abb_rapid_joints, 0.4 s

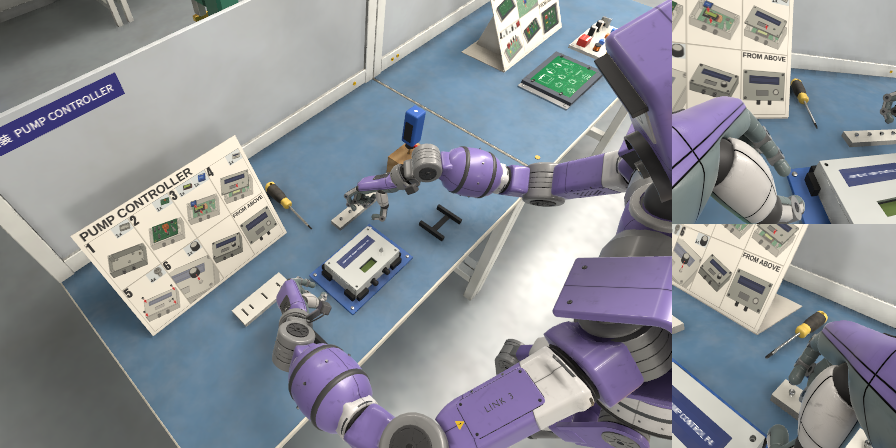R joints 51 16 -33 87 31 -58 30, 579 -23 79, 1 38 -92, 99 14 7, 27, tips 16 18 107, 16 76 108, 6 44 74, -10 40 66. L joints 67 59 -66 76 129 -37 -15, 539 234 105, -12 -70 -71, -99 17 -1, 11, tips 15 -28 124, 16 -65 124, 6 -43 74, -10 -41 66. Torso joints 477. Base. Camera 214 596 1006, 35 -48 -80, -82 -57 -2
T_ROB_R: MoveAbsJ [51.2,16.3,-33.4,86.7,30.9,-58.3,30.1], vmax, fine, tool0;
T_ROB_R: g_MoveTo 26.8;
T_ROB_R: Set_thumb [16.4,18.0,107.2];
T_ROB_R: Set_index [16.1,75.8,108.0];
T_ROB_R: Set_middle [6.0,43.8,74.3];
T_ROB_R: Set_ring [-9.7,40.3,66.4];
T_ROB_L: MoveAbsJ [67.3,58.6,-65.7,76.2,129.0,-36.8,-14.9], vmax, fine, tool0;
T_ROB_L: g_MoveTo 10.7;
T_ROB_L: Set_thumb [15.5,-28.4,123.8];
T_ROB_L: Set_index [15.9,-64.8,124.3];
T_ROB_L: Set_middle [6.2,-43.3,74.1];
T_ROB_L: Set_ring [-10.0,-40.7,65.8];
Set_torso [476.8];
Set_base [0.0,0.0,0.0];

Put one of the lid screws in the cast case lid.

T_ROB_R: MoveAbsJ [68.5,8.9,-42.7,61.8,33.4,-59.5,11.0], vmax, fine, tool0;
T_ROB_R: g_MoveTo 9.9;
T_ROB_R: Set_thumb [17.4,29.0,106.2];
T_ROB_R: Set_index [18.0,64.0,107.7];
T_ROB_R: Set_middle [6.0,43.8,73.7];
T_ROB_R: Set_ring [-9.7,40.3,66.5];
T_ROB_L: MoveAbsJ [67.3,58.6,-65.5,75.7,129.3,-37.6,-15.0], vmax, fine, tool0;
T_ROB_L: g_MoveTo 13.1;
T_ROB_L: Set_thumb [15.4,-26.5,124.8];
T_ROB_L: Set_index [15.1,-67.0,125.3];
T_ROB_L: Set_middle [6.2,-43.4,74.5];
T_ROB_L: Set_ring [-9.9,-40.3,66.4];
Set_base [0.1,-0.2,0.0];
